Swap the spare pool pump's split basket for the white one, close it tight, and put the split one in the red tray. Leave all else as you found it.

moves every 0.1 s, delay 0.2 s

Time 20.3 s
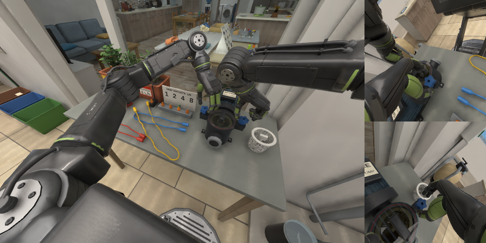C546 R563582338500600500600500495044t515518624i524576625m506576625r490540567l479540559e581517279 L525581353500600500443500582043t515482624i524424625m506424625r490460566l479461559e451553340 E524546

Rt500512500i500488500m500488500 Lt500488500i500512500m501512500
R501500498t500503499i500500499m500500499r500500499 Lt500496499i500501500m500502499
Rt502519494i499496498m500494496r500500497l500500499 L500500499t502481494i499507498m500507496r500500498l500499498
Rt503534486i498489495m499487493l500500497 Lt503466486i498514494m499515492r500500497l500500497
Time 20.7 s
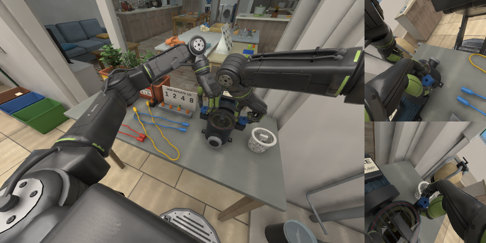C546 R562584338500600500600500495030t515523625i524567626m506569626r490540566l479540559e581518280 L525583353500600500443500582029t515476625i524432626m506431626r490460566l479461559e451554340 E524546

Rt504539483i498484495m499483493r500500497 Lt504461482i497519493m499519491r500500497
Rt504537484r500500497l501501498 Lt504463484r500500497l501500498
Rt504538483i498482494m500480492r500500497l501501498 Lt504462483i497521493m500521491r500500497l501499498
Rr500500497l501501498 Lr500500497l501499498
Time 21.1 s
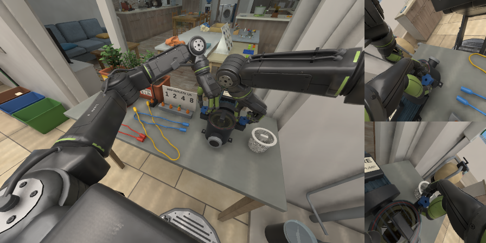C546 R562584338500600500600500495026t516527624i524567624m505569624r490540562l479540556e581519280 L525583353500600500443500582026t515473624i524432625m505431625r490460562l479461556e452554340 E524546

Rr500500497l500500498 Lr500500497l500500498
L501498498
Rr500501497l500500498 Lt504461482r500499497l500500498
hold
hold
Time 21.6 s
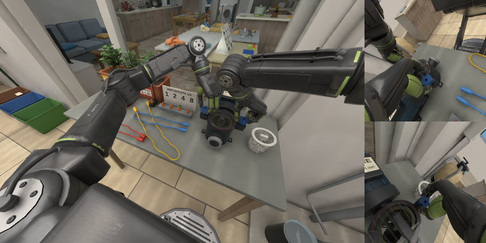C546 R562584338500600500600500495026t516527624i524567624m506569624r490540559l479541553e581519280 L525583353500600500443500582026t515473624i524432625m507431625r491460559l479460553e452554340 E524546

R502498499500478500500r499501499l500501499e513493491 L501498498500477500500r499499499l500499499
R501498499500455500500 L500498498500454500500
R501498498500446500500e536493474 L500498498501446500500
R501498499500446500500t503539482r500502499l500500499 L501498499500446500500r500498499l500499499e459493492
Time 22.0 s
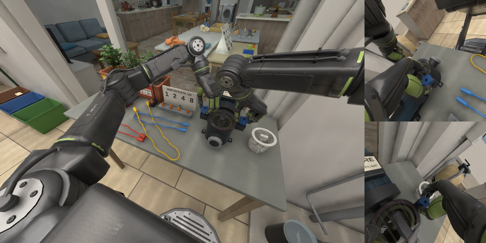C547 R562585337500600500598501517026t516526624i524566624m506568625r490541557l478541552e587517276 L525584352499600500425499567026t515473624i524432625m507431625r490459557l479460552e442555339 E524546

R501498499501449500500 L501498499500450499500
R501498499501453500500 L501498500500453499500
R501498499500454500500 L501498500500454499500
R500498499500454500500e529515476 L500498500500455500500
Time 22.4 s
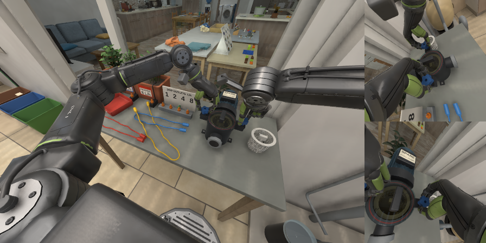C546 R562585338500600500551500586026t517527624i524567624m506569625r490543556l478542551e603519265 L525584353499600500401499487026t514473624i524433625m507431625r490457556l478458551e428551337 E524546

R500498499500455500500 L500498500500456500500e511496503
R500498499500457500500t502538483i497483495m499481492 L500498500500457500500
R500498500500460500500t501536485i497484495m499482493 L500498500501459499500
R500497500501461501500t502538482i498482494m499481492e513531497 L500498499501461500500e527488505
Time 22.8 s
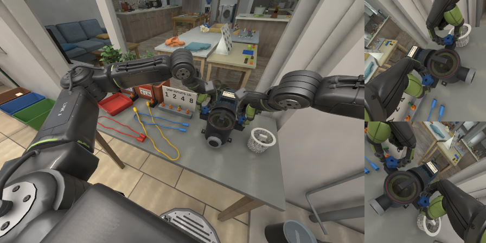C546 R562586338500600499494501600026t516527624i524567624m506569625r490543556l478542551e613526256 L524584353499600500425499434026t514473624i524433625m507431625r490457556l478458551e431549338 E524546

R499497500501460501500i498482494e510543505 L500498500500460500500t506461482i497519494e532484504
R499496501500460500500t501539482e503549514 L500498500500459500500
R500496501500457500500e494548522 L500498499500456500500e539483501
R500496501500451500500e484536528 L500498499499452500500e545467495
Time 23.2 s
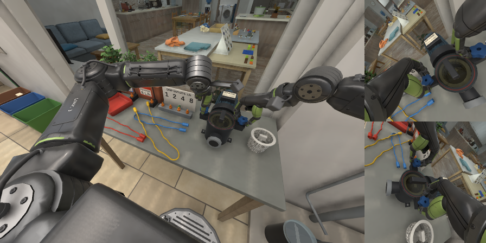C546 R562585338500600500439500579026t516526624i524566625m505568625r490543556l478542551e617542258 L524584353500600500475500403026t514473624i524433625m507431625r490457556l478458551e443543340 E524546

R500496501500448501500e475517533 L500498499499449501500e546458489
R500496501500446500500e467505538 L499498499500447501500e547459484
R499496501500460500500e470500530 L499498499501460500500e535471485
R498496501500482500500e484498515 L499498499500482500500
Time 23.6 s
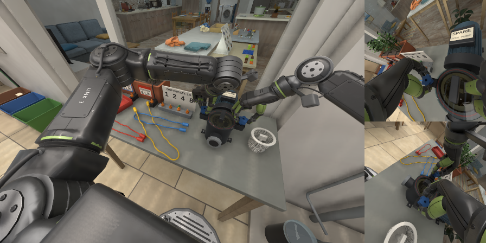C546 R562585337500600500402500517026t517527624i524567625m505568625r490543556l478542551e608552271 L524584353500600500547500412026t515473624i524432625m507431625r490457556l478458551e463528335 E524546

hold
Rt499538483
L499498499500500500500t507461482i497520493
hold
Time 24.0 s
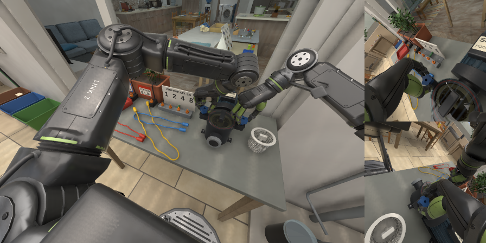C546 R562585337499600500400499491026t517527624i524567625m505568625r490543556l478542551e604551274 L524583353500600500568500427026t515473624i524432625m507431625r490457556l478458551e466524333 E524546

Rt499528490i498487496m500486495 Lt504471490i498515496m499515495
R498496501500499500500t499509498i500496499m500496499 L499498499500499500500t500491498i499504499m500505499e502496498
Rt500499500i500501500m500501500 L499498499500498500500t499501500i500499500m500499500e503493497
Rt500497500i500503500m500503500 L499498499500500500500t499503500i500497500m500497500e502493497
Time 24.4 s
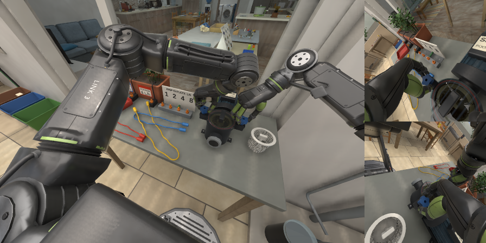C546 R562585337500600500400500491027t517526624i524567625m505568625r490543556l478542551e604551275 L524583353499600500568500427027t516473624i524432625m507431625r490457556l478458551e466524333 E524546

R499497500500506499500t499495500i500505500m500505500 L500498499500507500500t499506500i500495500m500495500e498489495
R499498499500526499500t498492499i500508500m500507500r500499502l500499501 L500498499500526499500t500508500i499493500m500493500r500501502l500501501e484482494
R499499498501545500500t498494499m501503500r500498506l501498505 L500498499500544499500t500505500i499497500m500497500r500502506l500502505
R499498497501552500500t498498500i500501500r500499504l500499504 L499498499500551500500t500502500r500502505l500501504
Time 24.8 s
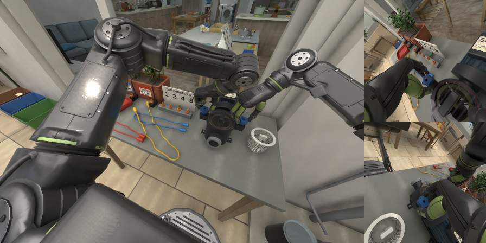C546 R562584338500600500400500499036t517521624i524572625m505573625r490543556l478542551e607551271 L525583352500600500562500421036t515479624i524427626m507426626r490457556l478458551e464518330 E524546

R498499498500552501500r500499506l501499506e522483470 L499499499501551500500t500499500r500503504l501501506
R498499500500548501500t500502500r500499505 L498499500501547500500m499501500r500502503
R499499500501543501500t500501500l501499504 L498498500500543500500r500501503l501501504
R499499499501542501500t500501500e501478492 L499499500500542500500l500500502
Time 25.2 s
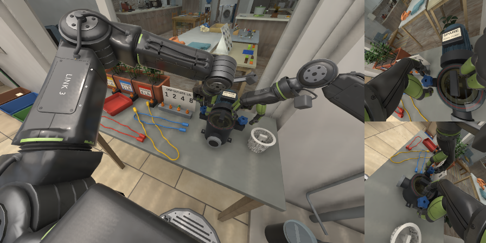C546 R562585338500600500427500568042t515517624i524575625m506575625r490541563l478539557e617546259 L525583353499600500492500400042t515482624i524425626m507424626r490460562l478461557e445520333 E524546

R499499499500542501500r500500501l500500501 L499500500500541500500r500499502
R499498499500542501500e490475506 L499499500500541500500
R500498500500542500500 L499499500500541499500
R500499500500541500500 L499499500500540499500
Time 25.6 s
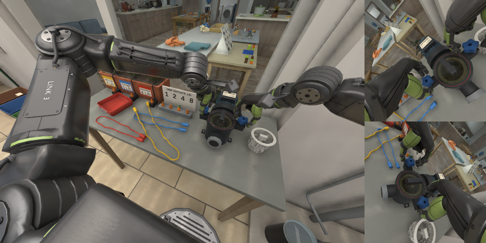C546 R562585338500600500481500598041t515519624i524575625m506575625r490540566l479539560e616535257 L525583353499600501434500425041t515481624i524425626m506425626r490460565l479461560e430528333 E524546

R500500500501541501500e478486521 L499499500500540500500r500500501
R500499500501542501500 L500499500500542500500e502531508
R500498500500543500500 L500499499500543500500e511542512
R500498500500546500500 L499500499500547501500e523541513
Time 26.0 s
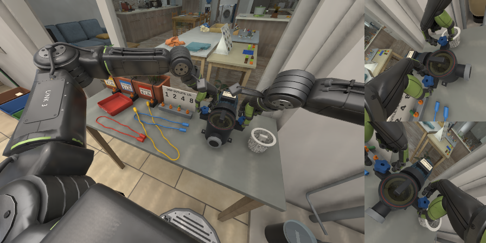C546 R562584338499600501542500591041t515519624i524575625m506575625r490540566l479539560e608529266 L525583353500600500403500476041t515481624i524425626m506425626r490460566l479461560e427538335 E524546

R500499499500550501500 L499500499501551501500
R500501498499553501500e459496528 L500500498501553500500
R500501498499554500500m500499500e455489523 L501499498500554500500t500499500i500502500m500502500
R500499498500541500500t500511500i500489500m500488500e464489515 L501498498500541500500t500488500i500512500m500513500
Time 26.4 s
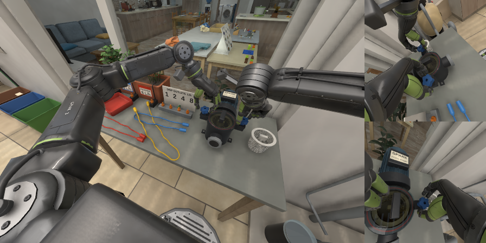C546 R562584338499600501591500540041t515519624i524575625m506575625r490540566l479539560e592526278 L524583353499600500412499547041t515481624i524425626m506425626r490460566l479461560e440550339 E524546

R500498498500519500500 L501498498500519500500i500512500
Rt500507500i500493500m500497500 Lt500496499i500502499m500502499e506496500
R499499498500499500500t500506498i499502499m500497497r500500499l500500499 Lt501486496i499505498m500504497r500499498l500500498
R499500498500484500500t501517495i498497498m499492496r500500497l501500497 L500499499501485500500t502475492i498509497m500509495r500500497l501500497
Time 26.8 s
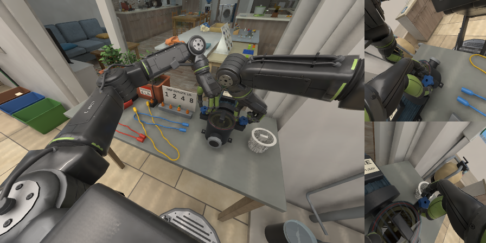C546 R562584338500600500600500493029t515524625i524567626m506569626r490540566l479539560e583523281 L524583352500600500444500583030t515477625i524432626m506432627r490460566l479461560e450550340 E524546

R500499498500462500500t502521493i498493497m499489495 L500499499501463500500t502472491i498513497m500512495r500500497
R501498498500450500500t501519494i499492498r500500497l501501497e533493476 L500498498501450500500t502472491i498515496m500514495r500500497l501499497e455495494
R501498498500448500500t500522493i499488497m500486495r500500497l501500497 L501498499500447500500r500500497
R501498499500451500500t499525492i499487497m500485495l500500498 L501498499500450500500r500500497l500500498e467482490
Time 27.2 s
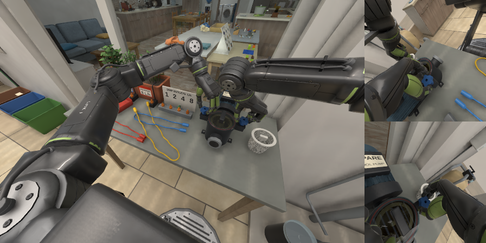C547 R562585337500600500595500530027t517527624i523568624m505569625r490540563l479539557e592521275 L525583352499600500418499557027t515474624i524432625m506431625r490460563l479461557e438549339 E524546

R501498499500454500500r500500497l500500498 L501498500501453499500t504472490r500500497l500500498
R501498499500455500500l500500498e532510474 L501498500501455499500t504479494i499509497m499511496l500500498
R501498499500456500500t498525491r500501497l500501498 L501498500500457500500i499510497r500499497l500499498
R501498499500456500500 L501498499500457500500t503480494i498509497m499510496l500499498e505479497
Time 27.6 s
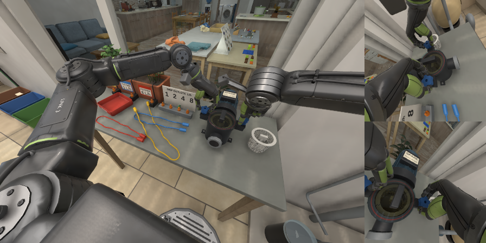C546 R562584338500600500551500586026t518526624i524567625m505569625r490540560l479539554e606523264 L525583353499600501401500487027t514475624i524433625m507432625r490460559l479460554e427541335 E524546

R501498499500458501500 L501498499500457499500e512477498
R501498499500459501500t498526491i499489497r499501499l500501499 L501498499500458499500i498509498m500510497r499499499l500499499
R501498499500459500500 L501498499500459500500
R501498500500460500500 L501498499500460500500t502478494i499510498r499499499e531483502
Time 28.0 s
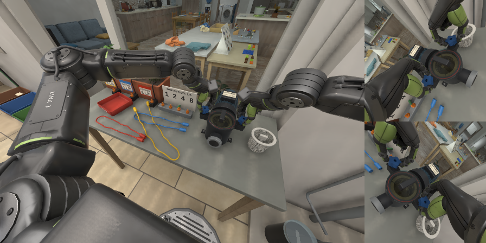C546 R562584338500600500489500599026t517526624i524566625m505569625r490541557l479540552e616531256 L525583353500600500428500430027t515475624i524432625m506432625r491459557l479459552e431532335 E524546

R500498500500460501500r500501499l500501499e504532507 L501499499500460500500t503475493i499512497m499512496r500498499
R501497501500459501500e499543515 L501499499500458500500t504473491i498513496m499514495
R501498501500454501500e490543524 L500499499499454500500t505471490i498513496m499514494
R501498501500450501500 L500499499499450500500m500514494
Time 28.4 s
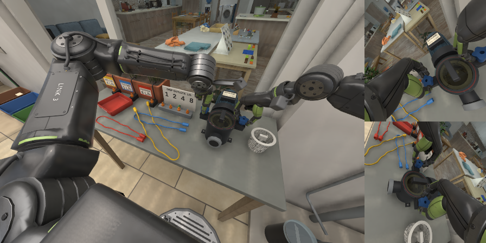C546 R562584338501600500428501570026t516526624i524566625m505568625r490542556l478542551e617544259 L525583353500600501489501401027t514475624i524433625m506432626r490457556l478458551e445526335 E524546

R501498501500448500500 L500499499499447501500t505472490e550487492
R500498501500449500500t498520494i498492498m500489496 L500499498499449501500t503478493i498510497m500511496e549476483
R500498501500467501500t499507498i499497499m500496499 L500499498500467500500t501493498i499503499m500504499
R500498501500487500500t500499500i500501500m500501500 L500499498500487500500t500501500i500499500m499499500e513495494
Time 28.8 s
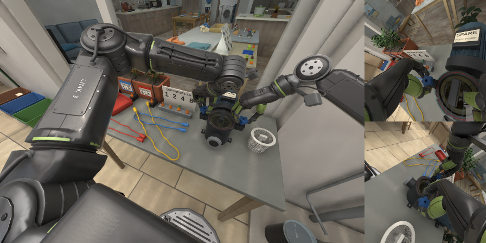C546 R562585337500600500401500510026t517526624i524566625m506568625r490543556l478542551e607552272 L525583353500600500553500415027t515474624i524433625m506432625r490457556l478458551e465519331 E524546

Rt499497500i500502500m500503500 L500499498499498500500t500503500i500497500m500497500
R499498500500505500500t498495500i500504500m500504500 L500499498499505500500t500505500i500496500m500496500
R499499500500525500500t498493500i500506500m500506500r500500503l501498504 L500499499499524500500t501506500i500494500m500495500r500502503l501502502
R499499499500544500500t498495500i500506500m500503500r500499504l500499503 L499499499500543500500t501504500i500496500m500497500l501503503e465496504
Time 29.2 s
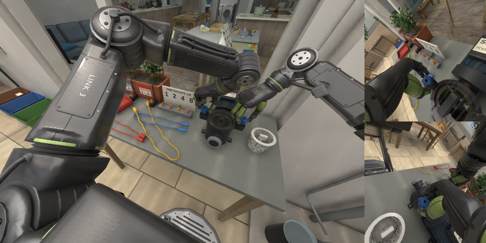C546 R562584338500600501400500491032t517523624i524569625m506571625r490543556l478542551e605551274 L525583353500600500568501427032t514477624i524429625m505428626r490457556l478458551e467517330 E524546

R499498498500551501500t499498500i500503500r500498507l501498505 L499498498500551500500i500498500m501499500r500502507l500502505
R498498498500552501500r500499504l500500503e523484469 L499498498500552500500r500500504
R498499499500549501500r500501503l500500503 L498499500500549499500r500500503l500501503
R498499500501545501500m501500500r500500502l500500502e508477484 L498499501500545499500r500500502l501500502e457512502
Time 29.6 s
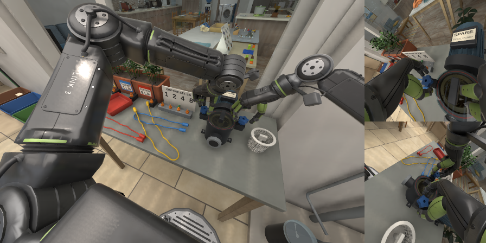C546 R562584338500600500414500551042t515518624i524575625m506575625r490541562l478540556e616549261 L525583352499600500512500401041t515481624i524425625m506425626r490459561l478461555e450518332 E524546

R498499500501544501500r500499503 L499500500500543500500r500500502
R499498500500544501500e495476500 L499499500500543500500r500500502l500500502
R500499500500543501500l501500501 L499499500500542500500r500500502
R500498500500543500500e485478513 L499499500500541499500l500500501
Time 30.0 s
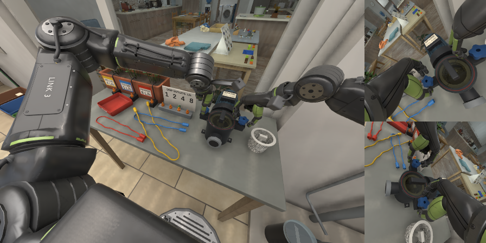C546 R562585338500600500466500594042t515518624i524575625m507575625r490540565l478540558e617539257 L525583352499600500446500416041t515482624i524425625m507425626r490459564l479461558e433524332 E524546

R499498500501541500500 L499499500500541499500r500501501
R499499500501541500500l500499501 L499499500500541500500
R500500500500542501500 L499499500500541500500e501533509
R501498500500543501500e471488526 L500500499500542500500e512543512
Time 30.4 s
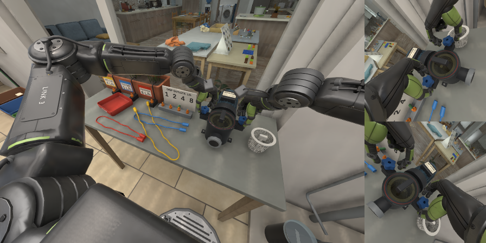C546 R562584338500600501528499596042t515518624i524575625m507575625r490540566l479540559e610531264 L525583353500600500407500464041t515482624i524425625m507425626r490460566l479461559e427533334 E524546

R500499499500546501500 L499501499500546500500
R500499499500549500500 L499500499501550500500
R500500498499551500500e459494527 L500499498501552500500
R500501498499553500500i499499500m500499500e453482521 L501499498500553500500t500499500i500501500m500502500
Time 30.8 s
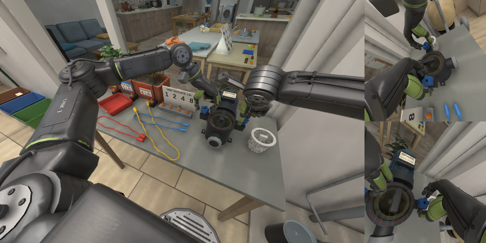C546 R562584338500600501582500557042t515518624i524575625m507575625r490540566l478539560e597528275 L524583353500600500404500529041t515482624i524425625m507425626r490460566l479461559e435547338 E524546

R500499498500540500500t500511500i499488500m500488500e462481512 L501498498500540500500t500488500i500512500m500512499
R500498498500519500500 L501498498501520500500i500512500m500512500
Rt500510500i500493500m500494500 Lt500490500i500506500m500506500
Rt500504499i500498499m499495498 L500499499501499501500t500494498i499503498m500503498
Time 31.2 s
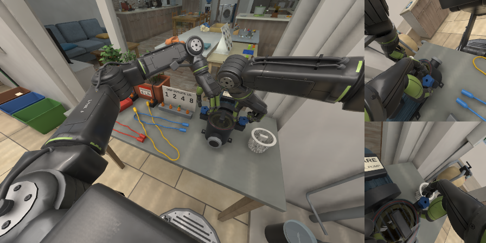C547 R562584338500600500600500495031t515524624i524569625m507570626r490540566l478539560e582522281 L525583352500600499442501582030t515476624i524431626m507431626r490460566l479461559e450548340 E524546

R499500499500484500500t501516496i499494498m499491496r500500498l500501498 L500500499500484501500t501483495i498508497m499508496r500500498l500499498
R499500499500462500500t502526491i498488496m499486494r500500497l501500497 L500499499500463500500t502473491i498514496m499513494r500500497l501500497
R500499498500450501500t501527490i498487496m499485494r500500497l501501497e534494477 L500498499501451500500t503472490i498514496m499513494r500500497l501499497
R500499498500448501500t501528490i498486496m499484494r500500497l501501497 L500498499501448500500t503472491i498516496m500515495r500500497l501499497
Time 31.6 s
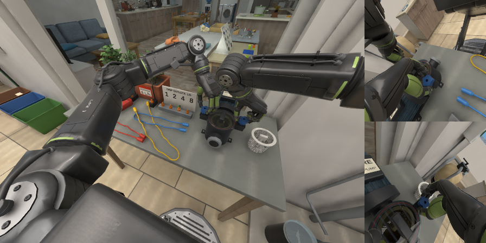C547 R562584338500600500599500511027t516525624i524566625m506569626r490540565l478539558e587521278 L525583352499600500430499571028t515475624i524432625m506432625r490460565l478461558e442549339 E524546

R500499498500451500500t500527491r500500497 L500498499500450499500r500500497e467481490
R501499498500453500500m500484494r500500497l500500498 L501498499500453499500r500500497l500500498
R501499498500456500500r500500497l500500498e532510474 L500498499500456500500t504472490m499514494r500500497l500500498
R501499498500458500500 L500498499500457500500
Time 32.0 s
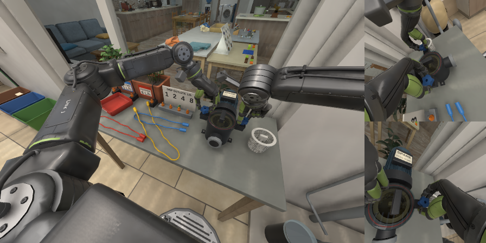C546 R562584338500600500565500576026t517526624i523566625m505568626r490540561l479540555e603522267 L525583353499600500400499504027t514475624i524433626m507433626r490460561l479460555e428542336 E524546

R501499498500458500500t499528490r500501497l500501498 L501498499501457500500r500499498l500499498
R501499499500458500500 L501498499501458500500e512476498
R501499499500459500500 L501498499500459500500
R501499499500460501500t498528490r500501499l500501499 L501498499500460500500r499499498l500499499
